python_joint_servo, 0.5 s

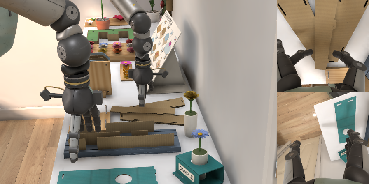R joints -36 135 21 115 -53 22 54, 475 -361 225, 0 0 -100, 0 100 0, 126, tips 0 -75 145, 23 74 147, 0 74 147, -23 74 147. L joints 97 40 -125 93 -59 4 -125, 535 274 47, -1 0 -100, 4 -100 0, 50, tips 0 35 131, 23 -103 129, 0 -33 132, -23 -100 132. Torso joints 754. Camera 776 -1331 771, -15 91 -39, 99 15 -3
right.servo_j([-0.630, 2.350, 0.364, 2.004, -0.932, 0.378, 0.951])
right.gripper.move(0.126)
right.move_thumb(0.000, -0.075, 0.145)
right.move_index(0.023, 0.074, 0.147)
right.move_middle(0.000, 0.074, 0.147)
right.move_ring(-0.023, 0.074, 0.147)
left.servo_j([1.685, 0.690, -2.189, 1.626, -1.029, 0.064, -2.176])
left.gripper.move(0.050)
left.move_thumb(0.000, 0.035, 0.131)
left.move_index(0.023, -0.103, 0.129)
left.move_middle(0.000, -0.033, 0.132)
left.move_ring(-0.023, -0.100, 0.132)
torso.move(0.754)

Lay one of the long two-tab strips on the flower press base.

left.servo_j([1.626, 0.672, -2.199, 1.577, -0.984, 0.044, -2.197])
left.move_index(0.023, -0.103, 0.128)
left.move_middle(0.000, -0.034, 0.132)
left.move_ring(-0.023, -0.102, 0.131)
